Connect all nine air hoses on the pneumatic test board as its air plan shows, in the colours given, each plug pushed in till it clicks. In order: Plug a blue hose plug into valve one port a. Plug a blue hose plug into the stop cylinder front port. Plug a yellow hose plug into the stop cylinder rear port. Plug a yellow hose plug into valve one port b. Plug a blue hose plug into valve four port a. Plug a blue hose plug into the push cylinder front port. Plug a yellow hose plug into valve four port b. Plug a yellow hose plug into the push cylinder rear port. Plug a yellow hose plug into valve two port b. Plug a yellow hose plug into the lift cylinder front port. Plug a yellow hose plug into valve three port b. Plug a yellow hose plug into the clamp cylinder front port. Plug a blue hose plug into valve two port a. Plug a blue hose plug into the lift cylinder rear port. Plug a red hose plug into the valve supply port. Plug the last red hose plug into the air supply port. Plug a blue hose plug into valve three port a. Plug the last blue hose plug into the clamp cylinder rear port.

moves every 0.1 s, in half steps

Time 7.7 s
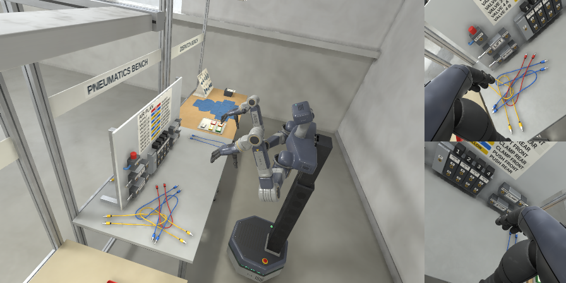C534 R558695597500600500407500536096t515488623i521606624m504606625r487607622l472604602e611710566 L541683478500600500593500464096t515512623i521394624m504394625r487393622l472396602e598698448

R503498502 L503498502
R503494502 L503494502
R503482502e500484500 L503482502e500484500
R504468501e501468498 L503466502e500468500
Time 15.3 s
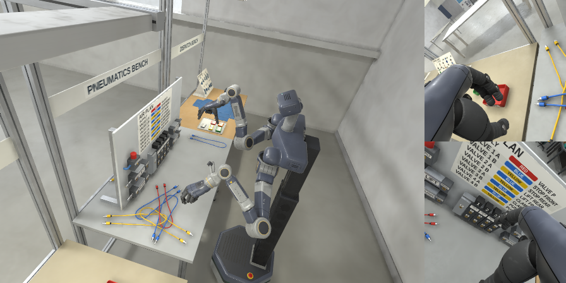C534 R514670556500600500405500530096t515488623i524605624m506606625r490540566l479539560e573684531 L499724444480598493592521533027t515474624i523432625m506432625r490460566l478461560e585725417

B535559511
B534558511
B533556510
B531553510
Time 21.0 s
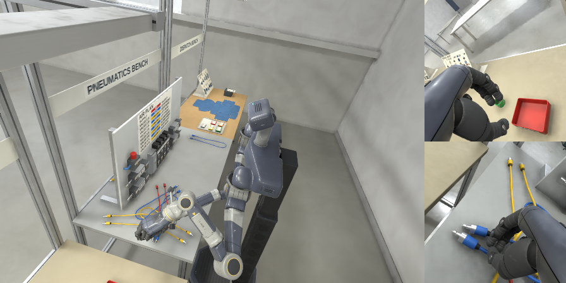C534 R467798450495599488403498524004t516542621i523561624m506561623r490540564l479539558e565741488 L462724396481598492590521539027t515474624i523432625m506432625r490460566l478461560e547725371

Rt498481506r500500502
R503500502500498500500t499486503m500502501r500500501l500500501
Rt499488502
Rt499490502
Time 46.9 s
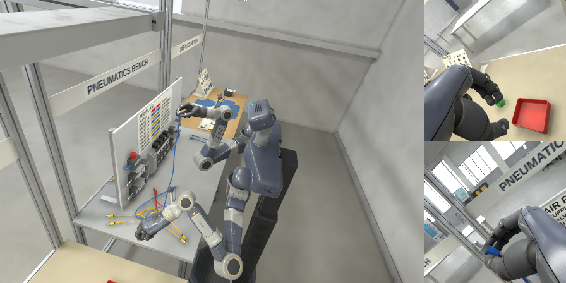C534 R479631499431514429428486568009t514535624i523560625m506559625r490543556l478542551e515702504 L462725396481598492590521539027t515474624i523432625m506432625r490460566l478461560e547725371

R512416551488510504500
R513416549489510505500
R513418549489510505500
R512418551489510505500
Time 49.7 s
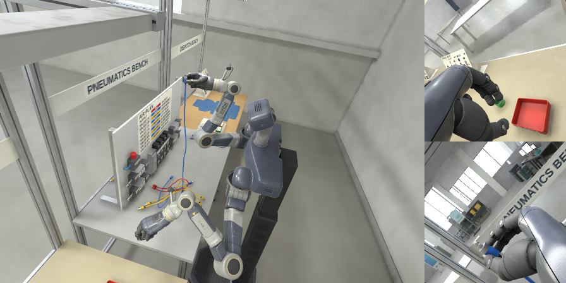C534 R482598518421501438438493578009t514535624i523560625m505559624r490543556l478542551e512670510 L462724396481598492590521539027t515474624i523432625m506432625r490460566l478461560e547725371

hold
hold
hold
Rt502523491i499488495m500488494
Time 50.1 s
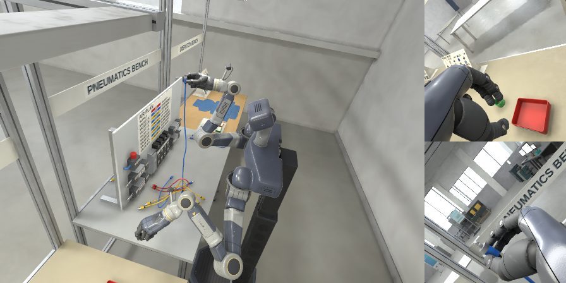C534 R482598518421501438438493578009t514535624i523560625m505559624r490543556l478542551e512670510 L462724396481598492590521539027t515474624i523432625m506432625r490460566l478461560e547725371

hold
hold
hold
Rt503524491i498490496
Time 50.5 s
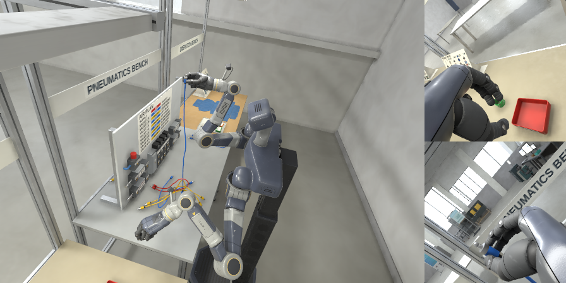C534 R482598518421501438438493578009t514534624i524558624m506559624r490543556l478542551e512670510 L462724396481598492590521539027t515474624i523432625m506432625r490460566l478461560e547725371

hold
hold
hold
hold
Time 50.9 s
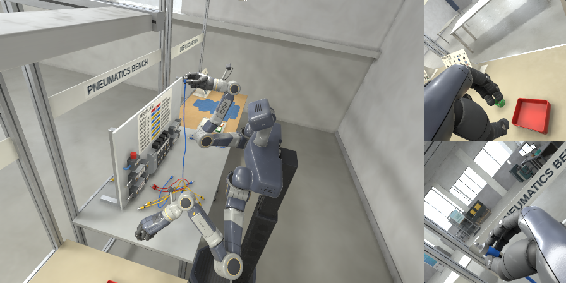C534 R482598518421501438438493578009t514534624i524558624m506559624r490543556l478542551e512670510 L462724396481598492590521539027t515474624i523432625m506432625r490460566l478461560e547725371

hold
hold
hold
hold
Rt505525490m499489495
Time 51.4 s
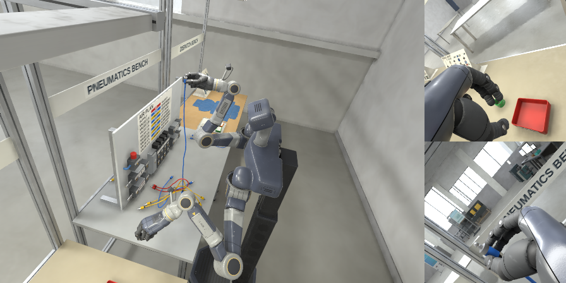C534 R482598518421501438438493578009t513534624i524558624m506558624r490543556l478542551e512670510 L462724396481598492590521539027t515474624i523432625m506432625r490460566l478461560e547725371

hold
hold
hold
hold
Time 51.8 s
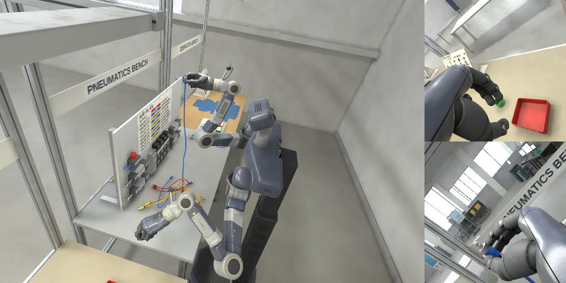C534 R482598518421501438438493578009t514534624i524559624m505558624r490543556l478542551e512670510 L462724396481598492590521539027t515474624i523432625m506432625r490460566l478461560e547725371

hold
hold
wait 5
R504496501 L503496502
R504486501e498490503 L503488502e500488500
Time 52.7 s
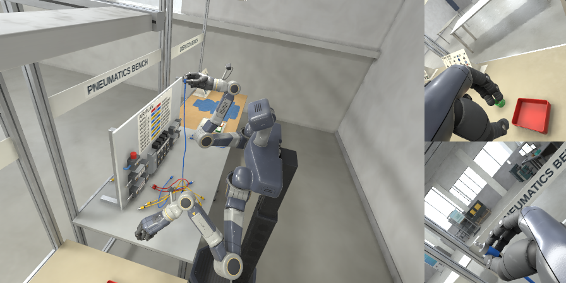C534 R482598518421501438438493578009t514534624i524559624m505558624r490543556l478542551e512670510 L462724396481598492590521539027t515474624i523432625m506432625r490460566l478461560e547725371

R505474503e498476503 L503474502e500476500
R505464503e499466502 L503462502e499464502
R505454503e500456500 L503452502e496456499
R505446503e502450501 L502446501e492450497
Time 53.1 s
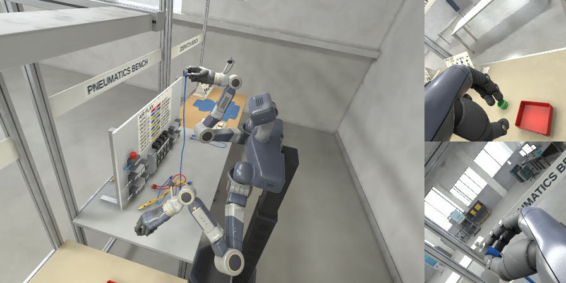C534 R482589518421501438438493578009t514534624i524559624m505558624r490543556l478542551e512663511 L462715396481598492590521539027t515474624i523432625m506432625r490460566l478461560e547717371

R503448502e502452501 L502448501e494454498
R503456502e500458500 L503454502e498458499
R503458502i497489496e500462500 L503458502e500460500
R506458502e500462500 L504458501e500460500
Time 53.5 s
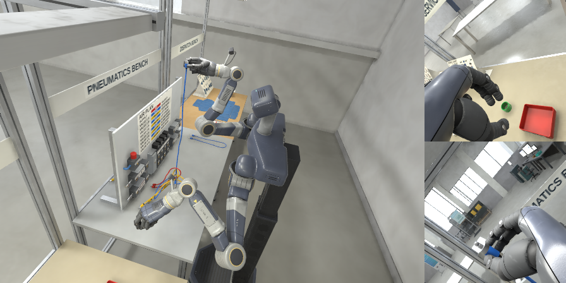C534 R482579518421501438438493578009t514534624i524559625m505558624r490543556l478542551e512652511 L462705396481598492590521539027t515474624i523432625m506432625r490460566l478461560e546707371

R506458502e500460500 L504458501e500460500
R505458503e500462500 L503458502e500460500
R505460503e500462500 L503460502e500460500
R505460503e500462500 L503460502e500460500
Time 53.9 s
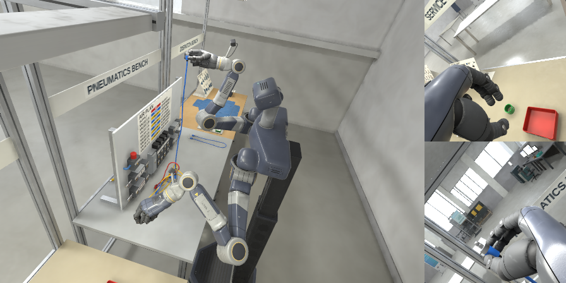C534 R482570518421501438438493578009t514535624i523559625m505558624r490543556l478542551e512644511 L462697396481598492590521539027t515474624i523432625m506432625r490460566l478461560e546699371

R503458502e500460500 L503458502e497460501
R503460502e500462500 L503458502e499462502
R506462502e498464499 L503462502e502462501
R506470502e498472499 L503470502e507466504
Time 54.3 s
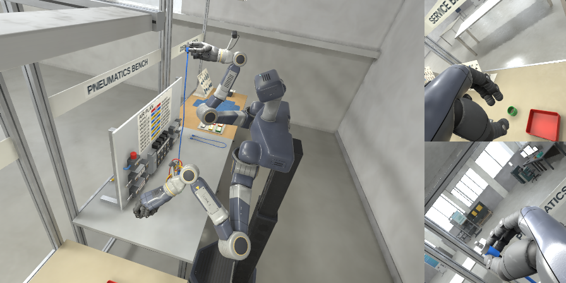C534 R482563518421501438438493578009t514535624i523559625m505558624r490543556l478542551e512635511 L462689396481598492590521539027t515474624i523432625m506432625r490460566l478461560e546690371

R505482503 L503482502e505480503
hold
R503498502
hold
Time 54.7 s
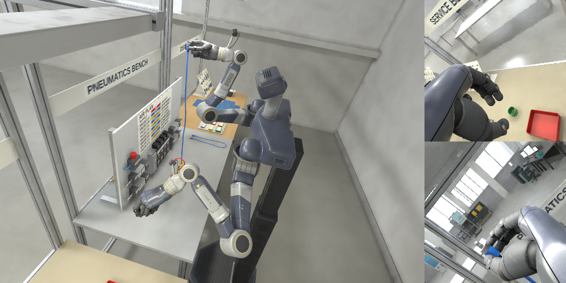C534 R482561518421501438438493578009t514535624i523559625m505558624r490543556l478542551e512633510 L462687396481598492590521539027t515474624i523432625m506432625r490460566l478461560e547687371

hold
hold
hold
hold
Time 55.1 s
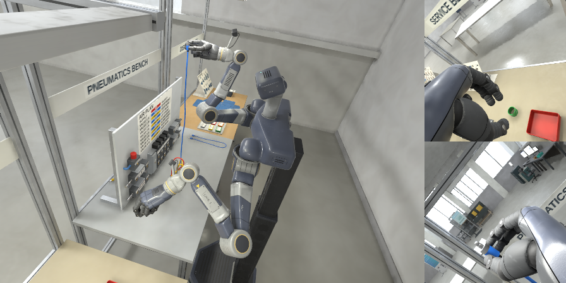C534 R482561518421501438438493578009t514535624i523559625m505558624r490543556l478542551e512633510 L462687396481598492590521539027t515474624i523432625m506432625r490460566l478461560e547687371

Rt503524490i498488495
hold
hold
hold
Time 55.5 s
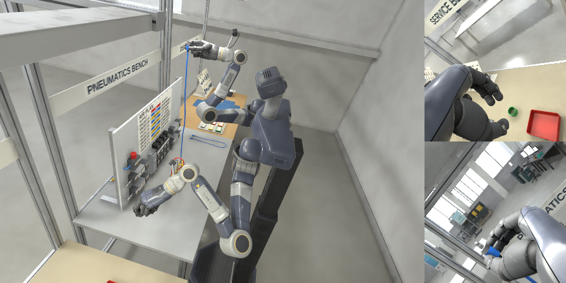C534 R482561518421501438438493578009t514535624i523559624m505559624r490543556l478542551e512633510 L462687396481598492590521539027t515474624i523432625m506432625r490460566l478461560e547687371

hold
hold
hold
hold
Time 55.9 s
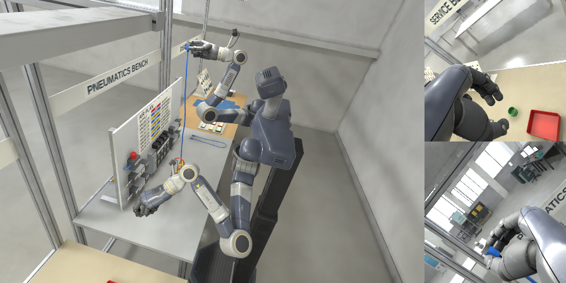C534 R482561518421501438438493578009t514535624i523559624m505559624r490543556l478542551e512633510 L462687396481598492590521539027t515474624i523432625m506432625r490460566l478461560e547687371

hold
hold
hold
hold
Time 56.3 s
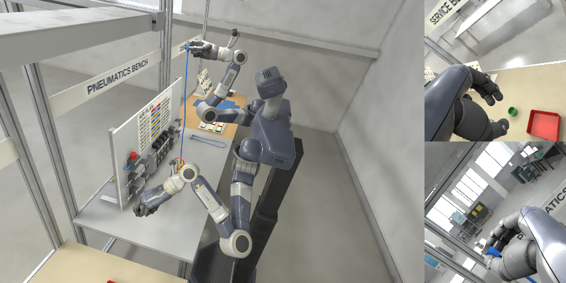C534 R482561518421501438438493578009t514535624i523559624m505559624r490543556l478542551e512633510 L462687396481598492590521539027t515474624i523432625m506432625r490460566l478461560e547687371

hold
hold
hold
hold
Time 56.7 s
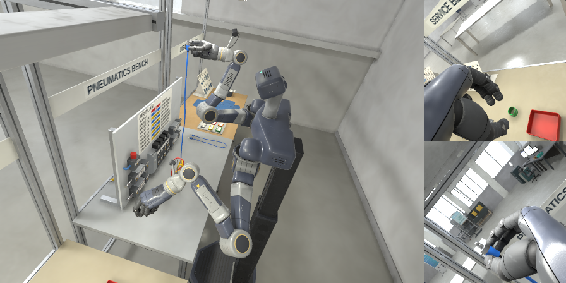C534 R482561518421501438438493578009t514535624i523559624m505559624r490543556l478542551e512633510 L462687396481598492590521539027t515474624i523432625m506432625r490460566l478461560e547687371

hold
hold
hold
hold
hold
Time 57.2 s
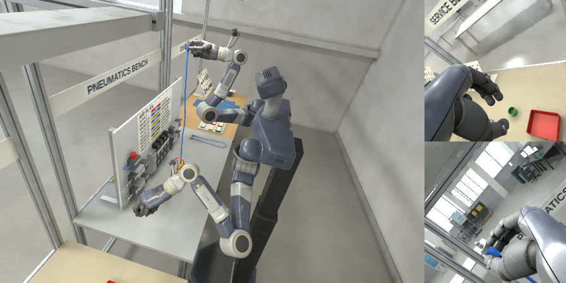C534 R482561518421501438438493578009t514535624i523559624m505559624r490543556l478542551e512633510 L462687396481598492590521539027t515474624i523432625m506432625r490460566l478461560e547687371

L508508524513508494500
L510518547527514489500
L510524557530516487500
L510524557529516486500
